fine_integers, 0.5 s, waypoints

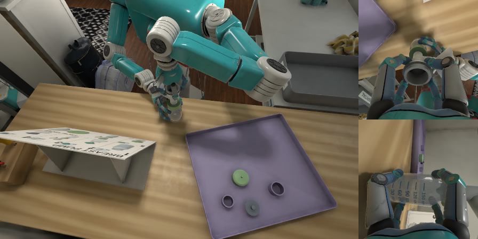R 356 280 51, 16 98 -15, 72 -1 69, 76, tips 0 -47 123, 43 0 123, 0 42 123, -47 0 123. L 357 282 188, -3 1 -100, 85 -53 -3, 41, tips 0 25 121, 26 0 121, 0 -29 122, -27 0 122. Base. Camera 629 558 663, -36 -33 -87, -63 77 -3
35557,28019,5119,-9734,-18789,-17293,7601,0,-4693,12262,4301,0,12281,0,4248,12268,-4717,0,12281,35734,28155,18790,-27245,-15194,371,4113,0,2523,12137,2614,0,12097,0,-2930,12194,-2728,0,12199,0,0,0

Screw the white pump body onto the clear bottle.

35580,27982,4959,-9687,-18736,-17300,6144,0,-1094,11163,-799,400,9679,100,-843,9568,485,400,9881,35542,28092,18572,-31053,-1449,66,2584,0,-117,10613,-1670,-400,8761,300,1619,8646,1379,-600,9448,-1,-2,4
